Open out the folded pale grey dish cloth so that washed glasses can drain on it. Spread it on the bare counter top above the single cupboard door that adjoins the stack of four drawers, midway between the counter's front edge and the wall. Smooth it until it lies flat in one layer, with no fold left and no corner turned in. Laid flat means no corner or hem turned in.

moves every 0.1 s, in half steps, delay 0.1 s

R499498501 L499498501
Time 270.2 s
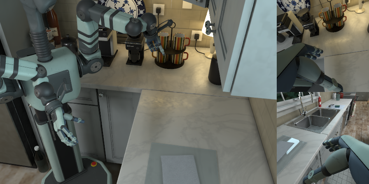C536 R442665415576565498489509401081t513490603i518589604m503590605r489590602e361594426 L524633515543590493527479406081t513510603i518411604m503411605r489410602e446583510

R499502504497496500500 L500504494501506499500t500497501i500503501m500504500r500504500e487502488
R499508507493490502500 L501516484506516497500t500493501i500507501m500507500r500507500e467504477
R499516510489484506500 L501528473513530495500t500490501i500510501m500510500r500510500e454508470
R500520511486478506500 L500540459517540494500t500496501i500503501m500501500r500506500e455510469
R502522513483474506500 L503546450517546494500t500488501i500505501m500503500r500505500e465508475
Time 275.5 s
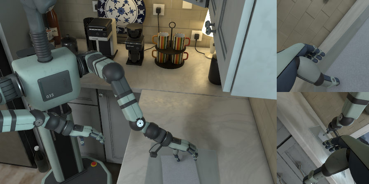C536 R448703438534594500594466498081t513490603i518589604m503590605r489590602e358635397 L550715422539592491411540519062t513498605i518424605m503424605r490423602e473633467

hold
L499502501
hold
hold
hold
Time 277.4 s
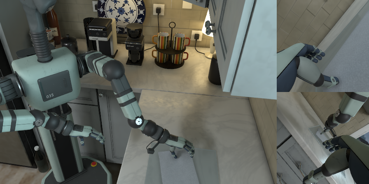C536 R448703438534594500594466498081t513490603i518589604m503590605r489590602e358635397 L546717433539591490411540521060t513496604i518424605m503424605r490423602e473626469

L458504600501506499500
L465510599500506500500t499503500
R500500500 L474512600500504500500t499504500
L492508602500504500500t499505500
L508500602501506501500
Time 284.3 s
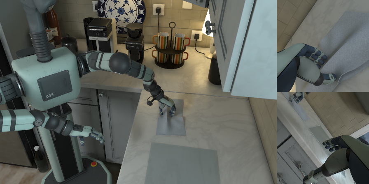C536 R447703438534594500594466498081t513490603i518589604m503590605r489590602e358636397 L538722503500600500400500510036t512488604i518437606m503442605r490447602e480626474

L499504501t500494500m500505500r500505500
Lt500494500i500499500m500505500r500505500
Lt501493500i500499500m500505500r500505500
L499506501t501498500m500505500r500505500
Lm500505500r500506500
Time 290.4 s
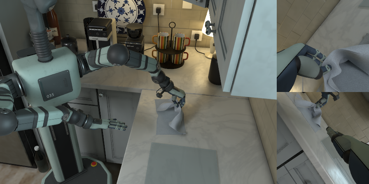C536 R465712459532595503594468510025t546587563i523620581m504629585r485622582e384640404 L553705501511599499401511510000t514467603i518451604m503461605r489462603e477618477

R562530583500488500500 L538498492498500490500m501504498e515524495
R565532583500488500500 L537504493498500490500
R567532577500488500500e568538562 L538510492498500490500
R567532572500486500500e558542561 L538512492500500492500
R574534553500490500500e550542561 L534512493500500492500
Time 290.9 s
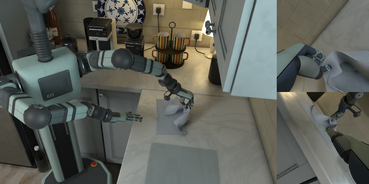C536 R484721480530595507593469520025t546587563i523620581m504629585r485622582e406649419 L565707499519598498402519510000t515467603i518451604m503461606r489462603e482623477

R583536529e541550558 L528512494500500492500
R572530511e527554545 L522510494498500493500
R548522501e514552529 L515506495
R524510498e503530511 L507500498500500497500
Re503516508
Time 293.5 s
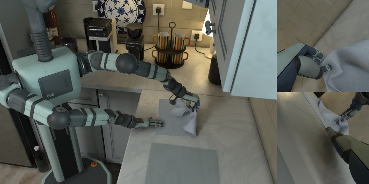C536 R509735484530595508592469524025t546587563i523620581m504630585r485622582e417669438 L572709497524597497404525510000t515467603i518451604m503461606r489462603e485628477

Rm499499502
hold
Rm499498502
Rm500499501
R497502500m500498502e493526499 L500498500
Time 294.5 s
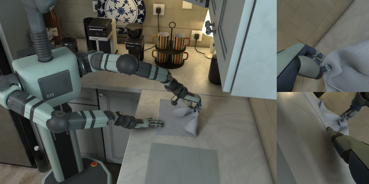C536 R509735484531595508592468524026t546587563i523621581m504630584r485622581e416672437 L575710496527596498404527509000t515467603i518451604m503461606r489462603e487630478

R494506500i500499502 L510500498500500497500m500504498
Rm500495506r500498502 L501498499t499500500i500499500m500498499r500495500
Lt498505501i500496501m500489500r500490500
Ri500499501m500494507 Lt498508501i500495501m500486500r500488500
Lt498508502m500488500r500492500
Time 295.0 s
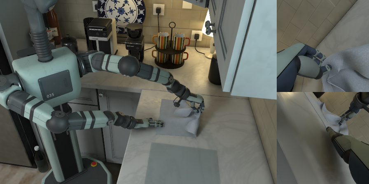C536 R509736484531595508592468523026t546587563i523621581m504630584r485622581e415673437 L578711496529596497405529509001t514467603i518450604m503458605r489457602e488632478

R497506500m500493507 Lt499505501r500493500
Ri500500499 Lm500498500
Rr500498502
Ri500500499m500493507 L496492502t500502500i500498500m500498500r500497500
Ri500500499 L489474503t500503500i500497500m500497500r500496500
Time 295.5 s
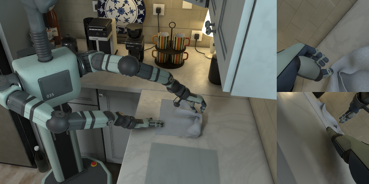C536 R509735484532595508592467523025t546587563i523620582m504629584r485621582e416673437 L578710496529596497405529509016t512475605i518446605m503446605r489446602e488632478

Ri500500498 L473460505t500502500i500498500m500498500r500498500
Ri500500498m500493507 L441464510t500504500i500496500m500496500r500496500
Ri500500497 L416476516t500502500i500498500m500498500r500498500e453470477
Ri500501496m500493508r500499501 L402488520t500505500i500495500m500495500r500495500e451476476
R494506500i500502495 L397502521500502503500t500502500i500499500m500499500r500499500e460480481
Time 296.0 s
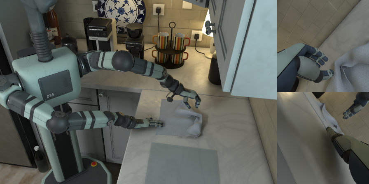C536 R509735484532594508592467523025t546587563i522621581m504629585r485621582e415673437 L567704498529596497405529509024t512479605i518442605m503442605r489442602e480624476

Ri500500499 L399520523502506510500t500505500i500496500m500496500r500496500
Ri500500502 L406532524503508517500t500502500i500499500m500499500r500499500
Ri500498504m500492509 L407542525503510523500t500505500i500495500m500496500r500495500
Rm500491509 L416540522502510521500t500501500i500499500m500499500r500499500
Ri500499501r500499502 L438530516500508517500t500503500i500497500m500496500r500497500
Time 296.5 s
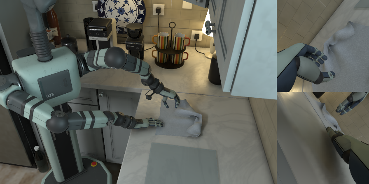C536 R509735484532595508592467523026t546587563i522621581m504630585r485621582e415673437 L538711505517599498403517515034t512484604i518437605m503437605r489437603e477619476

L461518510500504511500i500498500
Rm500491509 L482508505
hold
hold
hold
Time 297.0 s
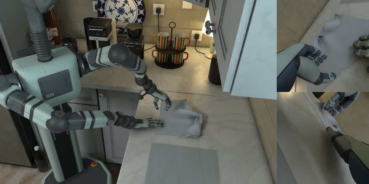C536 R509735484532594508592467523025t546587563i522620581m504629585r485622582e415673437 L531714506510599498402511518039t512486604i518435605m503434605r489435603e479618478

Rr500499501 Lt507497501i500494500m500499500
Lt530483497i501483499m500490501r500493500
Rm500490510 Lt544464485i503460488m500468500r499479500
L497498500t537449470i504455479m501451490r498462493
Lt509443462i504465479m501451480r496455482
Lt490458470m501469481r497469483
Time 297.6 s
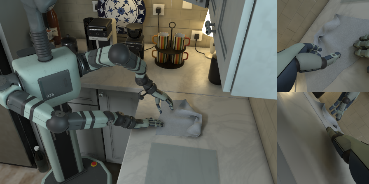C536 R509735484532594508592467523025t546587563i522620581m503629585r485622582e415673437 L531714506510599498402511518042t556455592i520398596m503403606r488413602e479618478

Lt488479485i501493494
Lt493493496m500496495r499493493
Lt496497499i500499499m500498498
L501506490501496501500i500499499r500497497
L508516474501488501500i500500499
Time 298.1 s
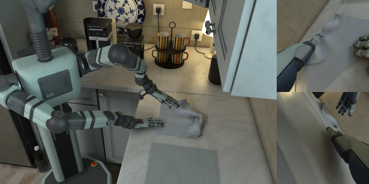C536 R509735484532594508592467523025t546587563i522620581m504629585r485622582e415673437 L531714506510599498402511518026t549414563i523379582m504372586r485380583e478618478

R496508499m501489510 L511528453501478501500
L517538433501470499500e435548441
Rm501489511r500500501 L522542424501464499500m500500499e454524467
R496506502 L525542424501464499500e486512489
Rm499489511 L530536443500470497500i500500501m500500499e514510502
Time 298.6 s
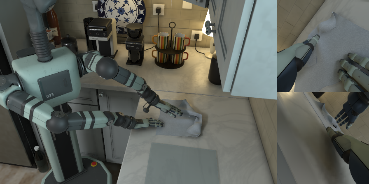C536 R509735483532594508591467523025t546587563i522620581m505629585r485622582e416673437 L536724491510600501401510494025t547413563i523379581m504371586r485379582e466627466

Rr500499500 L537528466499480499500m499500500e530516506
R496508502r500501499 L544518489500490500500m500500501e536520509
Rr500501499 L550508503i499500500e537518513
L551502510i500499499
R496506499r500500499 L553500514
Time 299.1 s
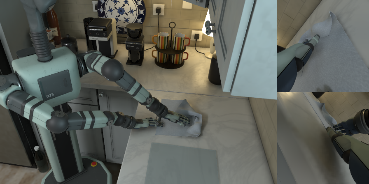C536 R509735484532594508591467523025t546587563i522620581m503629586r485622581e415673437 L548729485510599503402510481025t547413563i522379581m504371585r485379582e475631469

Rr500501499 L554498518m500500499
Rr500500499 L554500524i500500499
Rr500499501 L555500530500500497500m500501500
Rr500499501 L555500532
L555500532
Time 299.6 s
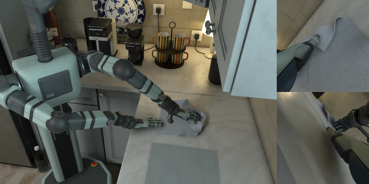C536 R509735484532594508592467523025t546587563i522620581m504629586r485622582e415673437 L563730491511599503402511481025t547413563i522380582m504371585r485379582e486635475

L553500534499500499500i500499498
L555500535500500497500
L556500534i500498497
L556500534i500498496
L555500535i501497495e533532534
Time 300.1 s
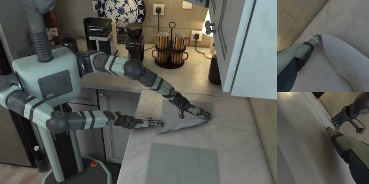C536 R509735484532594508592467523025t546587563i522620581m504629586r485622582e415673437 L578730500513599503403513481024t547413563i522381583m504372585r485379582e496640485

L548492531500500497500i501497495e529526530
L539480523i500498497m500500501
L523468511i500499498
L503462497
L471468475497502500500i500499499
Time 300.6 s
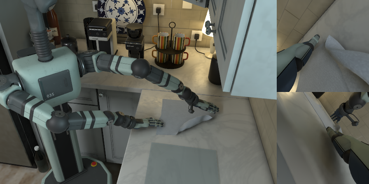C536 R509735484532594508591467523025t546587563i522620581m503629586r485622582e415672437 L588726506514599503403514481024t547413563i522380583m504371586r485379582e500640490

L441480455496504502500i500498498
Rm501490510 L422490443496504502500
L415492439493504502500i500498498e445470451
L412494439493502502500
R496506502 L412496439494502503500
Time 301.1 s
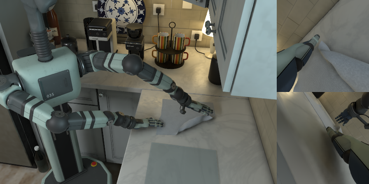C536 R509735484532594508592467523025t546587563i522620581m504629585r485622582e415673437 L574722495513599499402513483025t547413563i522379581m504371586r485379582e490632481

L413496440496504502500
L413496440494504500500
L412494439493504502500
L412494439494504503500
Rm500489510 L412496439494502503500e446470487
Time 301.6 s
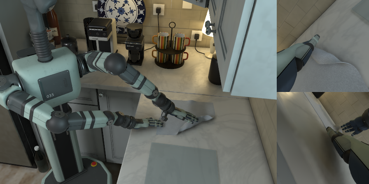C536 R509735484532594508592467523025t546587563i522620581m504629586r485622582e415673437 L551721478512599493402511486025t547413563i522379581m504371586r485379582e473624470

L413496440493502502500e463462504
L431496451e482468510
L452496466497502500500e495476511
Rm500490509 L474498481499502501500e503488508
hold
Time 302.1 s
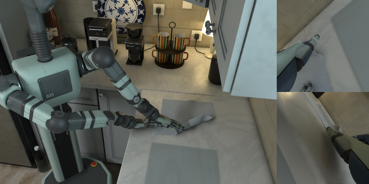C536 R509735484532595508592467523025t546587563i522620581m504629586r485622582e416672437 L532720464511599488401509487025t547413563i522379581m504371586r485379582e464616470

hold
hold
Rm500490510 L486498503500498500500
L473498505499496499500e493494502
L459498505500494497500e492490503
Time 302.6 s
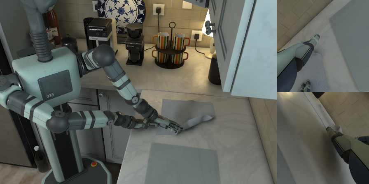C536 R509735484532595508592467523025t546587563i522620581m503629585r485622582e416673437 L529720463510599488401509487025t547413563i522379581m504371586r485379582e463615471

L451500506500492497500e492490503
L453508506500492497500e496498499
L463518504499494499500e511510497
L479530502e525520496
L494534500e528530494
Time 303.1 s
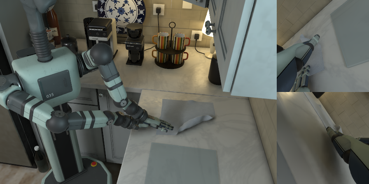C536 R509735484532595508592467523025t546587563i522620581m504629585r485622582e416672437 L519722464513598488402510481025t547413563i522379581m504371586r485379582e462614471

L511530500
L526522502
L538512503
L547504506
L551498504
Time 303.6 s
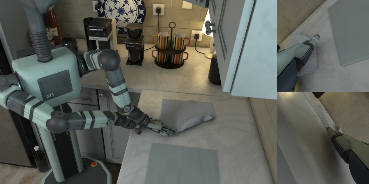C536 R509735484532595508592467523025t546587563i522620581m504629585r485622582e416673437 L524729465513598488402510481025t547413563i522379581m504371586r485379582e470620471

L553498506
L555498506
L555498506500502500500
L554498504
Rm500490511 L553498506
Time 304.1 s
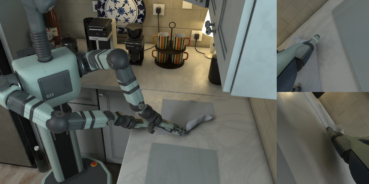C536 R509735484532595508592467523025t546587563i522620581m503629585r485622582e416673437 L540729466512599488402510482025t547413563i522379581m504371586r485379582e480623476

L553498506
L554498507501502499500
Rm501490510 L555498506
L555500506
Rm501491509 L554498504499502499500
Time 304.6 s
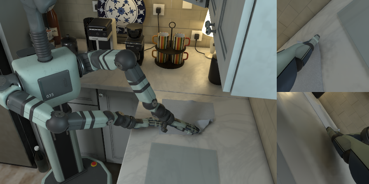C536 R509735484532594508591467523025t546587563i522620581m503629586r485622582e415673437 L553729467512599489402510483025t547413563i522379581m504371586r485379582e486626479

Rm501490509 L553498506
Rm501490508 L554496507
Rm501491508 L551496507
R494504500m500490509 L537498505
R494504500 L523498502
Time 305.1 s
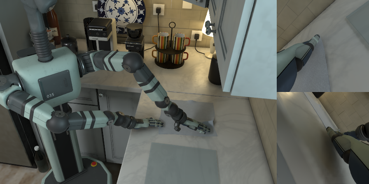C536 R509735484532595508592467523025t546587563i522620581m504629585r485622582e416673437 L568729469512599488402511484025t547413563i522379581m504371586r485379582e493631484

hold
R494506500 L500496500
hold
hold
L499502501503502500500
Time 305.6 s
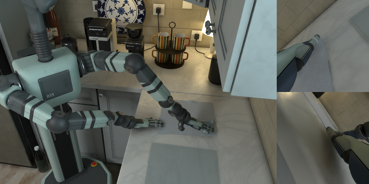C536 R509735484531595508592468523025t546587563i522620581m504629585r485622582e416672437 L571729469513598488402511484025t547413563i522379581m504371586r485379582e494632485

L497506503507504498500
L496508496508504497500
Rm501491510 L494508486508504497500
L491506472507504498500
L492502462
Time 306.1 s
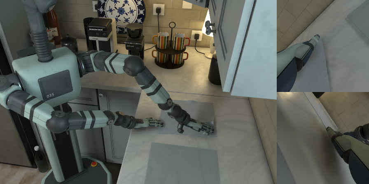C536 R509735484532595508592468523025t546587563i522620581m504629585r485622582e415672437 L571731467514599494402514488026t547413563i522379581m504370584r485378582e492636481

L493500466500500500500
Rm500490510 L495500479m500502502
L495500490
hold
Lm500503503
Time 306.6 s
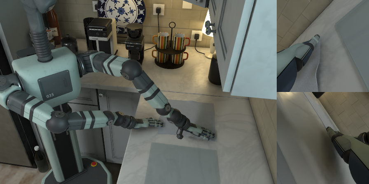C536 R509735484532595508592467523025t546587563i522620581m504629586r485622582e415672437 L570731461515599495402514488026t547413563i522379581m503370584r485378582e491637479

hold
R497504500m500490509
R497498500 Lm501503503
R496488502 L500500500
R494478500 L506500500500504500500m501503504
R494472500 L513500498501510501500
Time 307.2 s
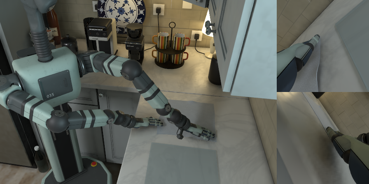C536 R509733484531595507592469524022t546587563i522620581m503622592r485622582e416670436 L571731461515599494402515489025t547413563i522379581m503371585r485378582e491638479

R490468499m501499501 L518498495500514503500
R482466496m500507494e492486479 L521498495500514503500
R466464492m500509492e483486465 L520494494499510501500
R453462489e478482457 L517486491
R443464485 L511474491m500503503
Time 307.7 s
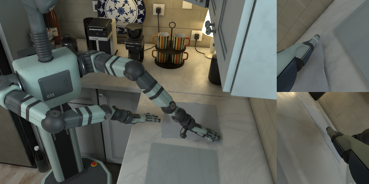C536 R504725482530595507592469524024t546587563i522620581m504627588r485622582e414667431 L576730459514599493401514498025t547413563i522379581m504372586r485378582e493639481

R437470482m500501499 L506464497500500500500m500501501
R434472482 L495454520501500499500m500498498
R436474483m500501499 L483452547504500496500
R439474483m500499500e464488460 L472452570505502494500
R437472482e461488460 L467454584505502494500e481438515
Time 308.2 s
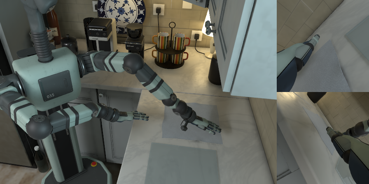C536 R486717477530595507592469524025t546587563i522620581m504629586r485622582e403660416 L575719467516599496401516499025t547413563i522379581m504372586r485378582e491628484

R436474481m500500499e459482462 L464456590507502493500
R440474482m500501499e461484469 L463458589507502493500
R456480486e470490477 L460466589504502496500
R471488492e483490484 L456476593503500497500
R486494498 L455482595
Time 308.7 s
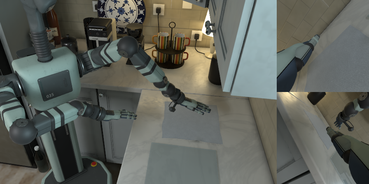C536 R474711473530595508592469524025t546587563i522620581m504629585r485622582e394657408 L565709491521598500402521501025t547413563i522379581m504372586r485378582e487612491

L453484593500500497500
L452484592
L452484592
L452482592501500499500
L450482593500500497500
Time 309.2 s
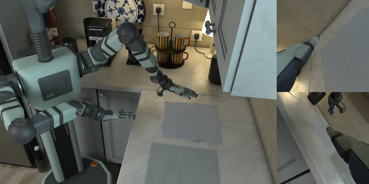C536 R473711473529595508592470523025t546587563i522620581m504629585r485622582e394656408 L554706513522597500403523501025t547413563i522379581m504372586r485378582e487605502

L452482595500500497500
L452484595
L452484595500500497500e501486583
L453486590e506498558
L464488568e511508529
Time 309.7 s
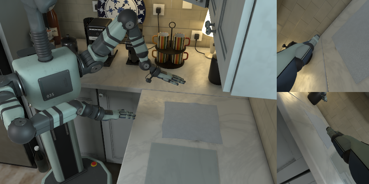C536 R473711473529595508592470524025t546587563i522620581m504629585r485622582e394656408 L540702541525597499403525501025t547413563i522379581m504372586r485378582e487598526

L477492542e512510511
L488496519e509508503
Le504504498
L496498502
hold
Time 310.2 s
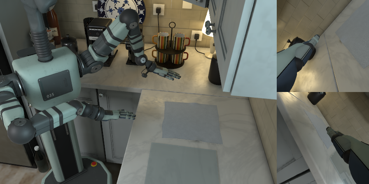C536 R473711472529595508592470523025t546587563i522620581m504629585r485622582e394656408 L538701546525597500403525501025t547413563i522379581m504372586r485378582e488599528

hold
hold
hold
hold
hold
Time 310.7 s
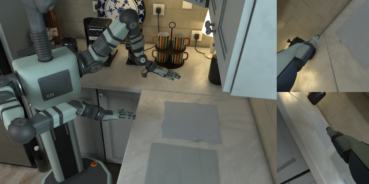C536 R473711473529595508592470524025t546587563i522620581m504629585r485622582e394656408 L538701546525597499403525501025t547413563i522379581m504372586r485378582e488599528

hold
hold
hold
hold
hold
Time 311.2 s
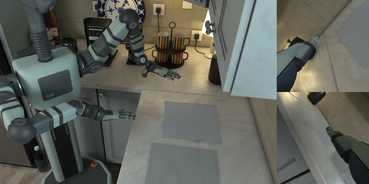C536 R473711473529595508592470524025t546587563i522620581m504629585r485622582e394656408 L538701546525597500403525501025t547413563i522379581m504372586r485378582e488599528

done
